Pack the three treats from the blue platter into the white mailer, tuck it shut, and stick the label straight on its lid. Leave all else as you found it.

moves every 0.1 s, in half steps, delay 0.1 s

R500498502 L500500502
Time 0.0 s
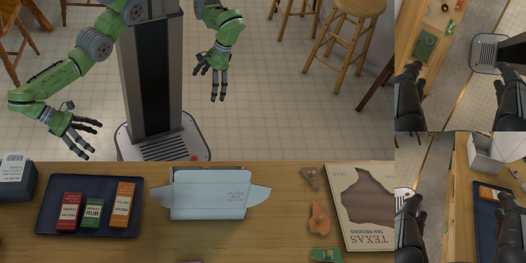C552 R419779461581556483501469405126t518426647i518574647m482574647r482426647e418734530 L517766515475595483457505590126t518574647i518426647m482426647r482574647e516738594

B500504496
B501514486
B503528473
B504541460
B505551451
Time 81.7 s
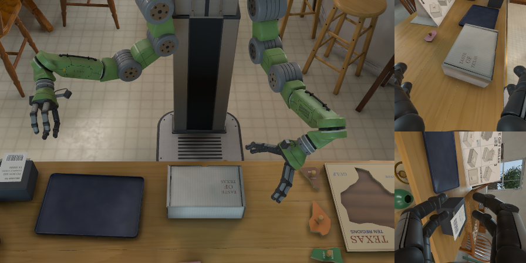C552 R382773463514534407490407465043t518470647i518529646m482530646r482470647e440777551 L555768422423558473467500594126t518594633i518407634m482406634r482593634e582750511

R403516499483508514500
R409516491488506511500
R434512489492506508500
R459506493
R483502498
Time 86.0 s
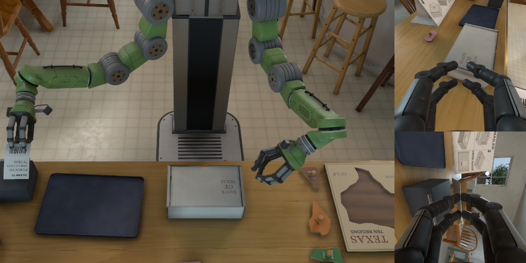C552 R365770447504524403501403476000t518495646i518507646m482508646r482496646e429774543 L555769422423559473467500594014t518518647i518488647m482488647r482512647e582750511

R601486459508500500500 Lt500499500i500501500m500501500r500499500
R601486459508502500500 Lt500498499i500502499m500502499r500498499
R599486460508500500500 Lt500493499i500505498m500505498r500495498
R600486462508500500500 Lt500497500i500498500m500499500r500501500
R602486461508500500500 Lt500499499i500502499m500502499r500498499
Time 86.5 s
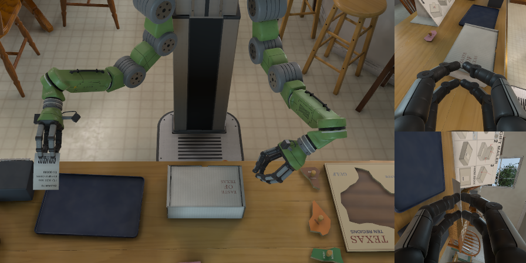C552 R393767435503532405501405468000t518495646i518507646m482508646r482496646e443777542 L555769422423559473467500594000t518509646i518494645m482493645r482507645e582750511

R603486465508500500500 Lt500501501i500496501m500497501r500503501
R603488473506500501500 L498500500500502502500
R604490481 L491500498499504506500
R605490485502500500500 L485500495498506509500
R606490487 L480502494498508511500
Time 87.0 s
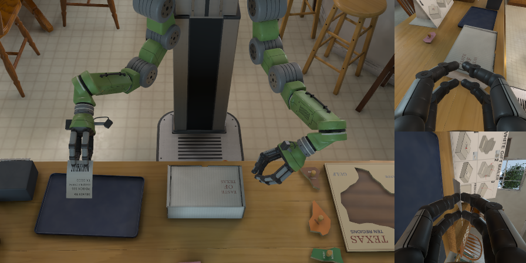C552 R420764428502537407501407463000t518495646i518507646m482508646r482496646e454778543 L554769422421556475469499595004t518510647i518490646m482490646r482510646e583750510

R608490486 L478502493497510513500
R608492486502498500500 L477504491497510513500
R608490486 L477504491497510513500
R606490487502500500500 L477502491497510513500
R608490486502500501500 L475502492497510513500
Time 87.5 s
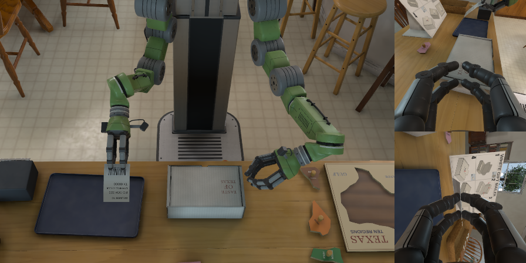C552 R449762424502539408501408461000t518495646i518507646m482508646r482496646e463778545 L548770419413546481478498598004t518510647i518490646m482490646r482510646e583749506

R606492489 L475502492497510513500
R605494493502498500500 L478502493499510513500
R605498501 L478502493499510513500
R607504509 L477502491497508513500
R607510516 L475502492497508513500
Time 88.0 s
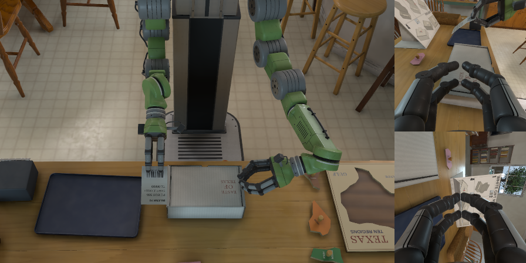C552 R477761422501541409501409459000t518495646i518507646m482508646r482496646e469777544 L541770417407536490488498599004t518510647i518490646m482490646r482510646e582747499

R606510520e513500503 L476502493497510513500e497496470
R602512521e513496503 L476502493497510513500e496494468
R597512520 L478502493496508511500
R582508517 L482500494498506509500
R557504513 L487500497499504506500
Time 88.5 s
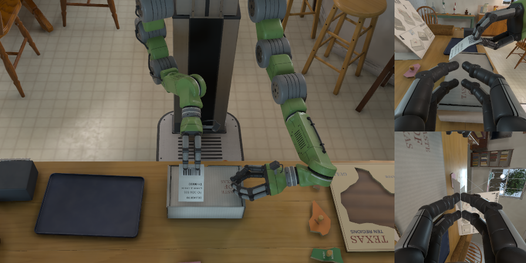C552 R504764426502541409501409459000t518495646i518507646m482508646r482496646e475777545 L535771414403524497497499600004t518510647i518490646m482490646r482510646e581744492

R529502508 L492498500
R509500504
L497498505500500500500
hold
hold
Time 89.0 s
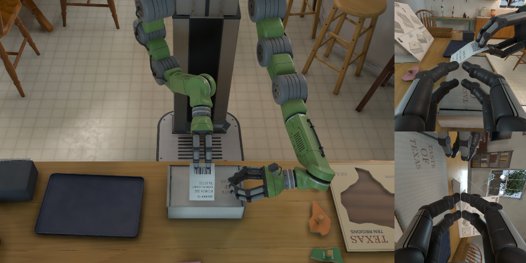C552 R510765428502541409501409460000t518495646i518507646m482508646r482496646e478777545 L534771413402522498498499600004t518510647i518490646m482490646r482510646e581742489

hold
hold
R497500503 L497498505
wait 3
R493506504504502499500 L490498502
R487512507510502500500 L478500503
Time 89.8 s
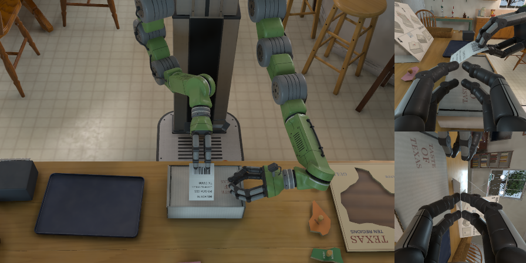C552 R510765428502541409501409459000t518495646i518507646m482508646r482496646e477777545 L534771414402522498498499600004t518510647i518490646m482490646r482510646e581742490

R480522511518502500500 L460502503
R475528514525500500500 L447502502
R477530514525500500500 L443500501498502500500
R482530512521502501500 L443502501
R491528513516502500500 L442502499
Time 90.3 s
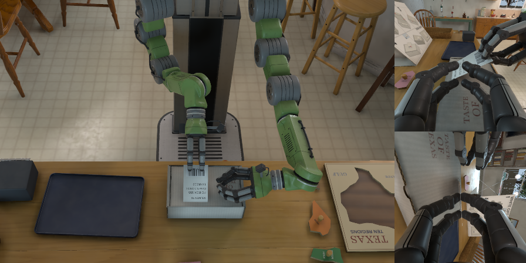C552 R505771430501555416501416445000t518495646i518507646m482508646r482496646e476775544 L524772413402522499499500600004t518510647i518490646m482490646r482510646e576744490

R497524513515500501500 L443502501
R499518513510500500500 L445500501500500500500
R498512509506500501500 L445504503
R499506504 L451508501
L455514502
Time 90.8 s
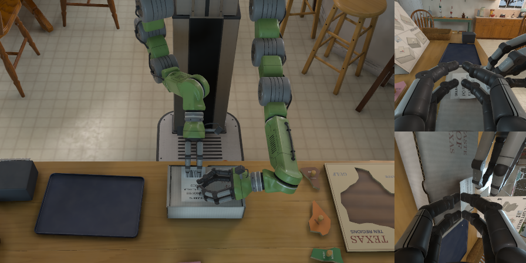C552 R504778433500564423501423436000t518495646i518507646m482508646r482496646e476774544 L509773413402522500500500600004t518510647i518490646m482490646r482510646e568745489

L466516502
L474518504
L486520503
L495520503
L499512504
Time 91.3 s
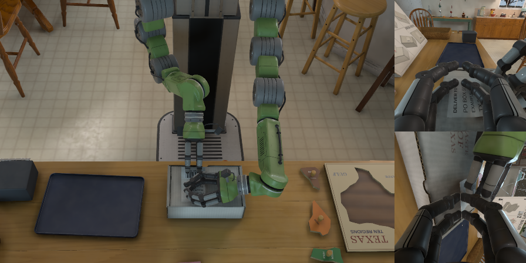C552 R504778433500564423501423436000t518495646i518507646m482508646r482496646e476774544 L501778413402522500499499600004t518510647i518490646m482490646r482510646e564746488

L499508504
L499510504
hold
Re504512491 L501504506e500500500
L504498507m500498501e501512506
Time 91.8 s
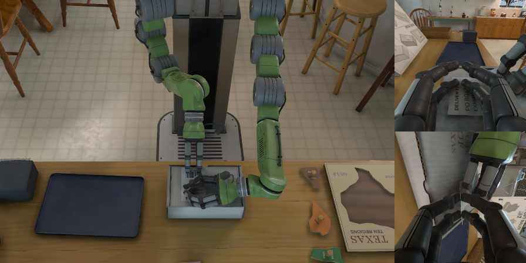C552 R504778433500564423501423436000t518495646i518507646m482508646r482496647e476774544 L500780412402522499499500600004t518510647i518490646m482491646r482510646e564744487

L512492505
L520486506r500501501
L530488505
L534494504
L526504504
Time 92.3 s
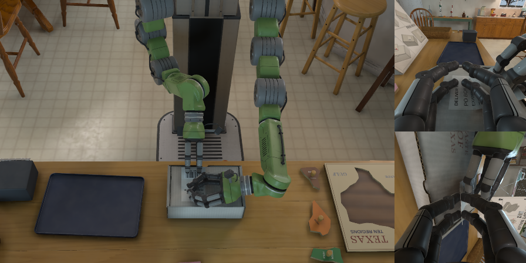C552 R504778433500564423501423436000t518495646i518507646m482508646r482496647e477775543 L504778412402522499499499600004t518510647i518490646m482490647r482511647e566746488

L514510505
L505510505m500501500
L501506504
Lr500499499
hold
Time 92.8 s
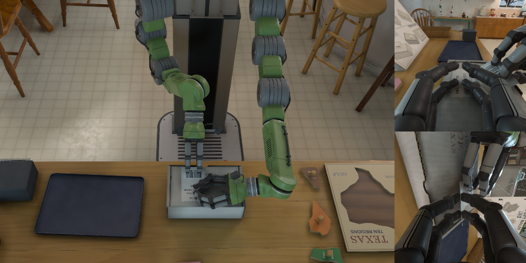C552 R504778433500564423501423436000t518495646i518507646m482508646r482496646e477775543 L508779412402521499499500600004t518510647i518490646m482490647r482511647e568745487

hold
R500496500496500499500t500504498i500494498m500493497r500507497 L499500506m500499500
R500496500492500500500t500499500i500499500m500499500r500501500 L498494509
R500496500490500500500i500501500m500501500r500499500 L490486517
R500496500487500499500t500498500i500502500m500502500r500498500 L484482527
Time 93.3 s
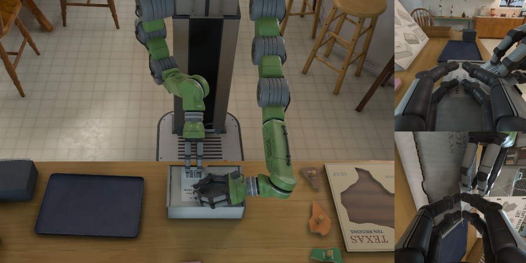C552 R504777433500562421501421438000t518495646i518507647m482508647r482496647e476776544 L508779413402522499499500600004t518510647i518490646m482490647r482510646e568746488

R500492500487500499500t500498500i500503500m500502500r500498500 L484492527
R498494500488500501500t500497500i500503500m500503500r500497500 L487504522
R500496500490500500500t500490500i500508500m500508500r500487500 L493514512
R500498500490500500500t500483500i500513500m500513500r500480499 L496518507
R500496498490500500500t500482500r500478499 L499514502
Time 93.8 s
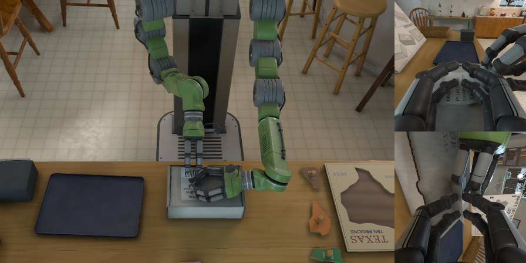C552 R503776432501554416501416446006t518489646i518511647m482512647r482491647e475779547 L504779417402522499499500600004t518510647i518490646m482490647r482510646e566753494

R502494500489500498500t500486499i500512500m500507500r500483498 L499514504
R501494498487500499500t500491500i500511501 L499514506
R501494498488500501500t500497500i500503501m500497499r500498499 Lt500502500e499534502
R501496498488500501500t500513497i500486496m500482494r500519496 Le497534503
R501496498490500500500t500526492i500466485m500468485r500536488 Lr500500501
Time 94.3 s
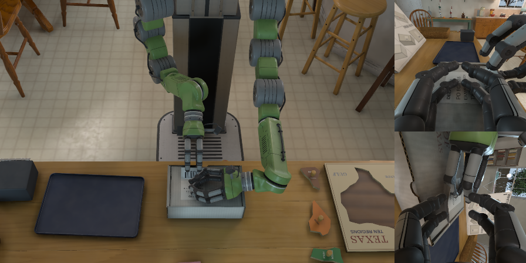C552 R503775431501546411501411454036t518470646i518522646m482523647r482468645e474781550 L504780417402521499499500600003t518509646i518490646m482490646r482510646e566753494

R500496498494500499500t500528491i500465483m500468484r500539486
R500496502t500519493i500472488m500486493r500527490 Lt501500501m500499501r500500501
Rt501496502i500523508m500523509r500487506
Rt501496502i500530510r500487506 Le496532501
Ri500531510
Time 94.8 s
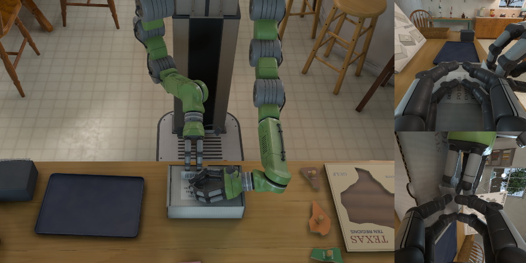C552 R503775431500541409501409459004t518480645i518500638m482503639r482489642e473782551 L504780417402521499499501600004t519510647i518490646m482491646r482510647e566753494

Rt500498501i500514504
Rt499500500i500501500m500503501 Lm500499501
Rt500501500i500496499
Ri500496499 Lm500498501r500500499
R499500502 L497514505
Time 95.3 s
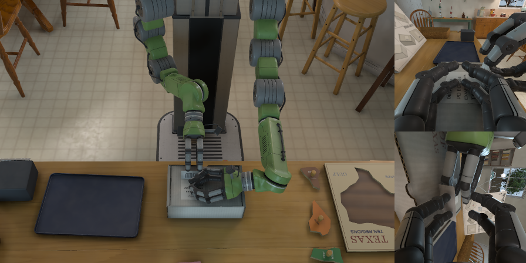C552 R504774431501541409501409459033t518476647i518526647m482523646r482477647e474782551 L504780417402521499499501600004t519510647i518490646m482491647r482510647e566753494

hold
hold
R499500502
Lm500497501
hold
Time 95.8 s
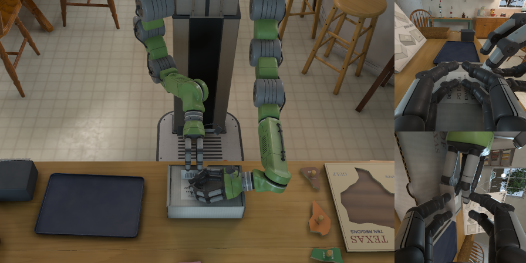C552 R504774431501541409501409459030t519477647i518523647m482523647r482477647e473782551 L504780417402521499499501600004t519510647i518490646m482491646r482510646e566753494

R500500502
hold
R499500502
Lm500496502
R499498502
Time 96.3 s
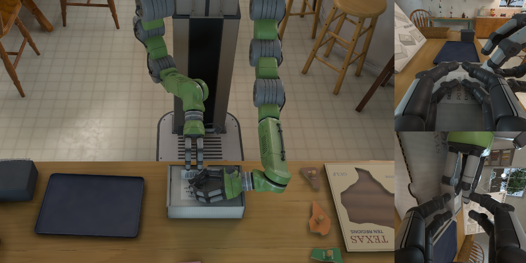C552 R504774432501541409501409459030t519477647i518523647m482523647r482477647e473782552 L504780417402521499499501600004t519510647i518490646m482491646r482510646e566753494

Lr500500501
hold
hold
hold
Lm500496502
R500502498
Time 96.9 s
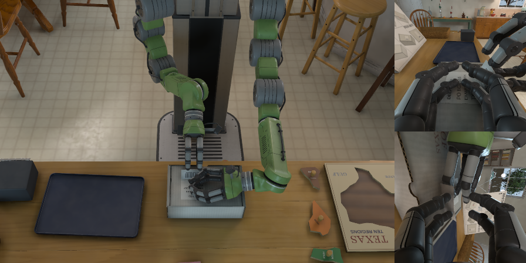C552 R504774432501541409501409459030t519477647i518523647m482523647r482477647e473782552 L504780417402521499499501600004t519510647i518490646m482491646r482510647e566753494

Lm500495502
hold
Lr500500499
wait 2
R499500502
R499500506
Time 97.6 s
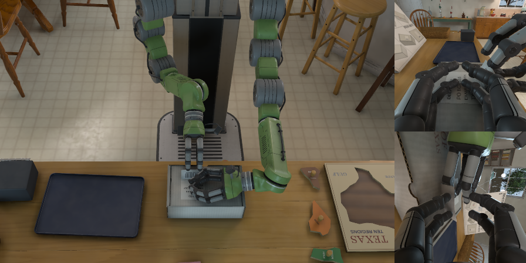C552 R504775432501541409501409459030t519477647i518523647m482523647r482477647e473782552 L504780417402521499499501600004t519510647i518490646m482491646r482510646e566753494

R498500509
R498500511
R499500513 Lm500494503
R500498516 Lr500500501
R498500519
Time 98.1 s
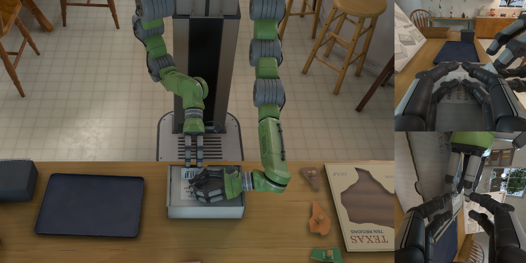C552 R504774434501541409501409459030t519477647i518523647m482523647r482477647e473782553 L504780417402521499499501600004t519510647i518490646m482491646r482510646e566753494

R499502521
R499500523
R499500521
R499500513
Lm500493502
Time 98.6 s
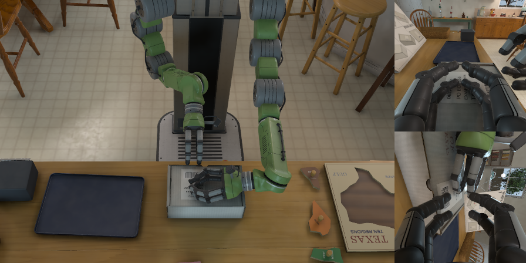C552 R504774440501541409501409459030t519477647i518523647m482523647r482477647e471782558 L504780417402521499499501600004t519510647i518490646m482490647r482510647e566753494

hold
hold
R498496509t500495500i500505500m500505500r500495500 L497508505r500500499
R494492518t500493500i500507500m500507500r500493500 L495500505
R483484533i500506500 L485492499
R471478542 L477486491r500501500
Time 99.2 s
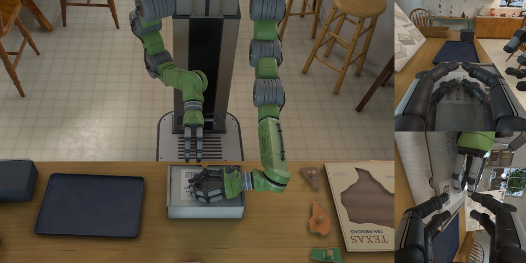C552 R503774442501541409501409459037t519473647i518527647m482526647r482474647e470782559 L504780417402522499499500600004t519510647i518490646m482489647r482509646e566753494

R452468540 L476492487
R434462534 L483504490m500504499
R423458531 L490512494m500505498
R420456527 L498512499m500505498
R424458524 L500512502m500504499
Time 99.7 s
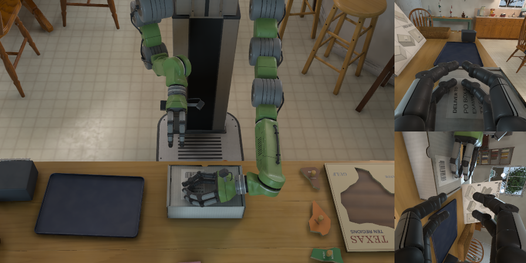C552 R487765451501541409501409459043t519470647i518530647m482530647r482470647e465780569 L499780414402521500499500600004t519510647i518490646m482487647r482510646e564748490

R431464523 L501512504m500503499
R448474516 L503506505m500503499
R467484508 L507498504m500504499r500500501
R484492504 L524490505
L540486503m500504499
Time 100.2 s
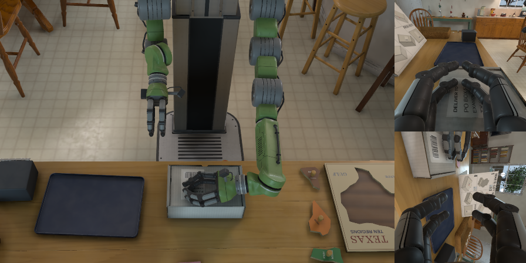C552 R473757455501541409501409459044t519470647i518530647m482530647r482470647e467778574 L500779414402522499499500600004t519510647i518490646m482490647r482511647e564748490

R501498504 L544492504m500501500
L538504505m500499500
L522512505500500500500
L509512502
L501512504m500499500
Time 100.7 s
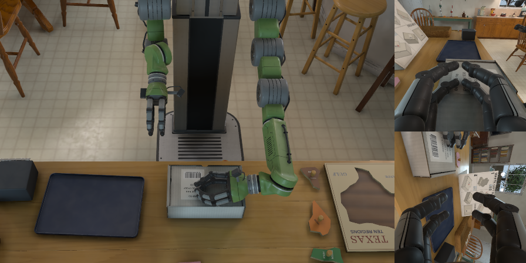C552 R473757456501541409501409459044t519470647i518530647m482530647r482470647e467778574 L509780414402522499499500600004t519510647i518490646m482491646r482511647e568748490

L501512504r500499499
L501506506m500498501
L500498510m500498501
L502490524
L499486539
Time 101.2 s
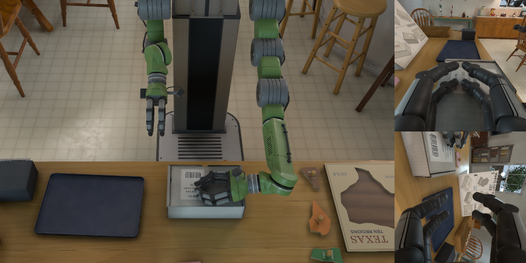C552 R473757455501541409501409459044t519470647i518530647m482530647r482470647e467778574 L509779415402522499499500600004t519510647i518490646m482489647r482510646e568749491

L499492548
L498504544m500501500
L500514527
L500514510
L500512502
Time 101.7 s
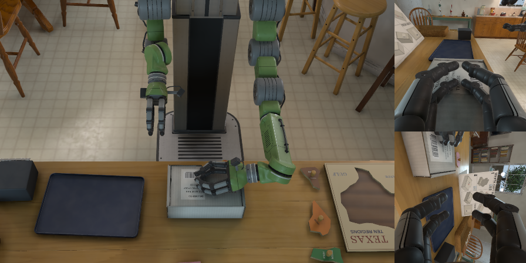C552 R473757456501541409501409459044t519470647i518530647m482530647r482470647e467778574 L509780424402522499499500600004t519510647i518490646m482490647r482510646e568759502

L500512502
L501514504
Lm500499500
Lr500500501
hold
L499512504
L499504502
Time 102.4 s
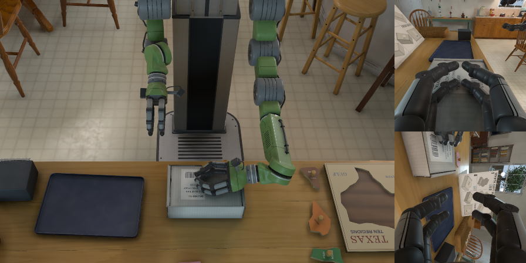C552 R473757456501541409501409459044t519470647i518530647m482530647r482470647e467778574 L509780424402521499499501600004t519510647i518490646m482490646r482510647e568759501

L493496504r500501500
L478488503
L462484503
L457492502
L462506503
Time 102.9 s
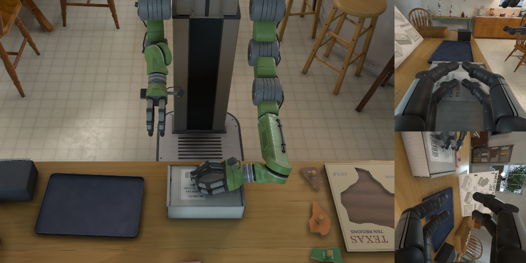C552 R473757455501541409501409459044t519470647i518530647m482530647r482470647e467778574 L505778424402522499499499600004t519510647i518490646m482490647r482510647e566759502

L478512501
L492512502
L500512502r500499500
hold
L501504504r500499499
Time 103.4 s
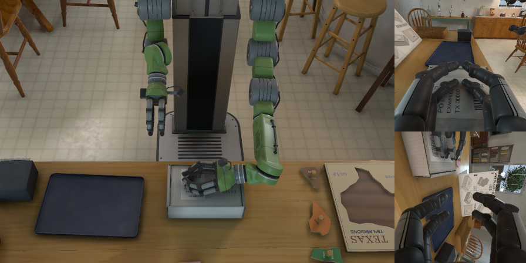C552 R473757456501541409501409459044t519470647i518530647m482530647r482470647e467778574 L499780424402522499499500600004t519510647i518490646m482490646r482511647e564759501

L500498508
L500490525
L502484541
L501492545
L499506539
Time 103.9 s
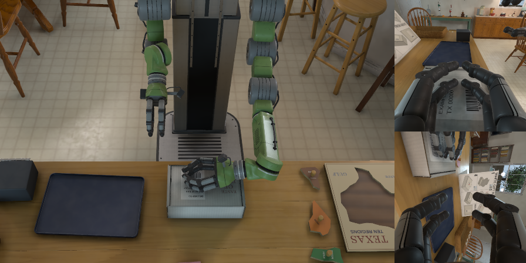C552 R473757455501541409501409459044t519470647i518530647m482530647r482470647e467778574 L499779428403522499499500600004t519510647i518490646m482489647r482510646e564762506

L500514525
L500514510
L500512502
L500510502
L503504503
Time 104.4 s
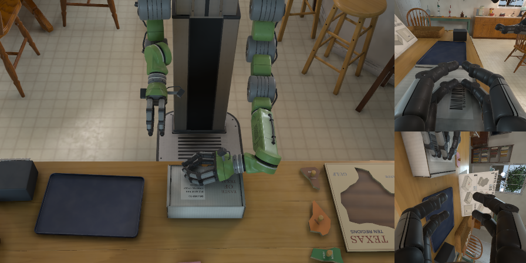C552 R473757456501541409501409459044t519470647i518530647m482530647r482470647e467778574 L499780433402522499499500600004t519510647i518490646m482490646r482510646e564766511

L507496504
L523488503m500501500r500500501
L539484501
L542492502
L536506504
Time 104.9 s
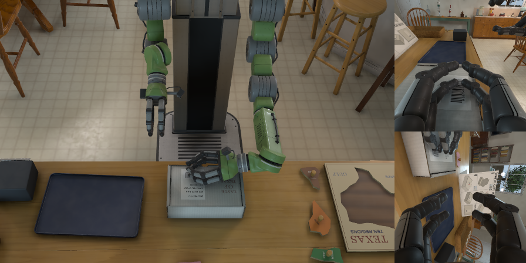C552 R473757455501541409501409459044t519470647i518530647m482530647r482470647e467778574 L503779433402522499499500600004t519510647i518490646m482490647r482510647e566766511

L523512503
L510512500
L502510501
L500512502
Lm500499500r500500499
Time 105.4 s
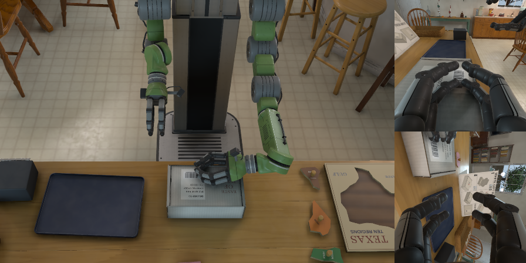C552 R473757456501541409501409459044t519470647i518530647m482530647r482470647e467778574 L509780433402522499499500600004t519510647i518490646m482491647r482510647e568766511

hold
hold
L500506502t500505499i500495500m500493500r500505499
L503496503t500511499i500489500m500485500r500512499
L512480505501496496500t500516500i500485500m500477500r500520499
L525464508502492493500t500516501i500484501m500473500r500522500
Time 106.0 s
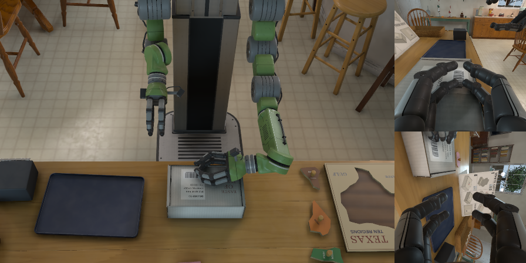C552 R473757456501541409501409459044t519470647i518530647m482530647r482470647e467778574 L509780433402522499499500600012t519514646i518486646m482488646r482514646e568766511

L544454514502486489500t500510500m500486500r500512501
L562454518503480487500m500497500r500503501
L573456520505476485500i500497500m500504501
L576460519504476483500t500501500
L578460518504476481500
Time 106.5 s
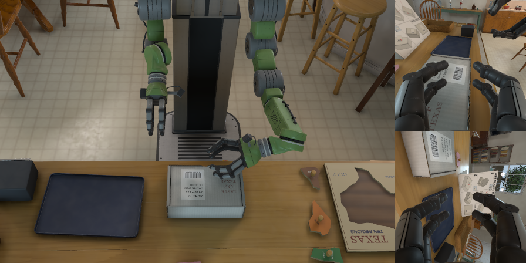C552 R473757456501541409501409459044t519470647i518530647m482530647r482470647e467778574 L522770436406532485484498599043t519529646i518471647m482467646r482531646e572766520

L578460518504476483500
L576460519504476483500
L568464519505480485500
L550472513503484487500
L530484507502490491500
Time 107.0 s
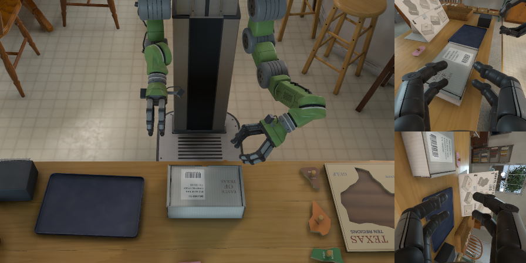C552 R473757456501541409501409459044t519470647i518530647m482530647r482470647e467778574 L542761440418546467462499593044t519530646i518470647m482469647r482530647e576763529

L515492503
L505496503
hold
L499500502
hold
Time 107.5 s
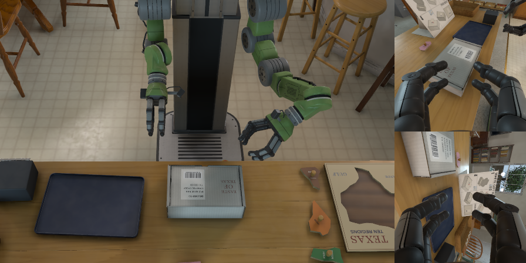C552 R473757456501541409501409459044t519470647i518530647m482530647r482470647e467778574 L546759441421550464458500591044t519530646i518470647m482469647r482530647e577762530

hold
hold
L500500500
hold
hold
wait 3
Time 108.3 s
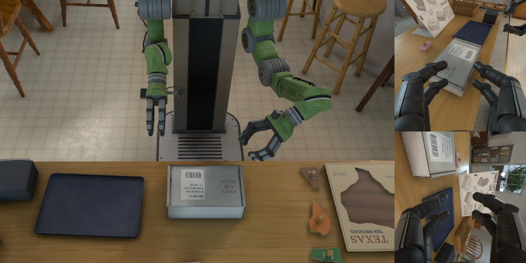C552 R473757456501541409501409459044t519470647i518530647m482530647r482470647e467778574 L546759441421550464458500591044t519530646i518470647m482469647r482530647e577762530

hold
hold
hold
hold
hold
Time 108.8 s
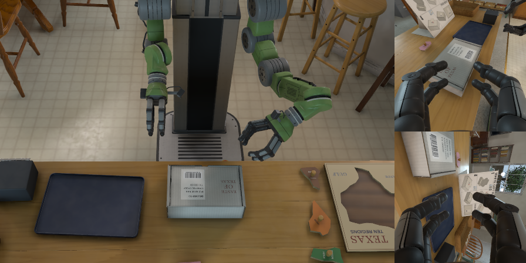C552 R473757456501541409501409459044t519470647i518530647m482530647r482470647e467778574 L546759441421550464458500591044t519530646i518470647m482469647r482530647e577762530

done
